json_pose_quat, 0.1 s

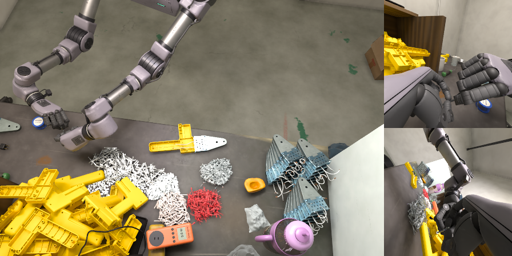R 690 -85 128, 53 55 -65, -17 82 55, 0, tips 15 36 108, 21 54 110, 5 44 67, -12 41 60, -27 38 55. L 696 -77 111, -15 -72 -68, -95 29 -11, 0, tips 15 -39 108, 21 -51 109, 5 -45 64, -12 -43 57, -28 -40 52. Base. Camera 898 546 1132, -40 -15 -91, -42 91 3
{"right": {"position": [0.690, -0.085, 0.128], "rotation": [0.290, 0.002, 0.908, 0.301], "gripper": 0.000, "thumb": [0.015, 0.036, 0.108], "index": [0.021, 0.054, 0.110], "middle": [0.005, 0.044, 0.067], "ring": [-0.012, 0.041, 0.060], "little": [-0.027, 0.038, 0.055]}, "left": {"position": [0.696, -0.077, 0.111], "rotation": [0.293, 0.526, -0.749, 0.276], "gripper": 0.000, "thumb": [0.015, -0.039, 0.108], "index": [0.021, -0.051, 0.109], "middle": [0.005, -0.045, 0.064], "ring": [-0.012, -0.043, 0.057], "little": [-0.028, -0.040, 0.052]}, "base": [0.000, 0.000, 0.000]}

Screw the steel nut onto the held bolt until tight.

{"right": {"position": [0.689, -0.084, 0.129], "rotation": [0.352, -0.219, 0.882, 0.224], "thumb": [0.016, 0.040, 0.106], "index": [0.021, 0.050, 0.108], "ring": [-0.011, 0.041, 0.059], "little": [-0.027, 0.039, 0.054]}, "left": {"position": [0.697, -0.077, 0.111], "thumb": [0.016, -0.043, 0.106], "index": [0.021, -0.048, 0.107], "little": [-0.027, -0.040, 0.052]}, "base": [0.000, 0.000, -0.001]}
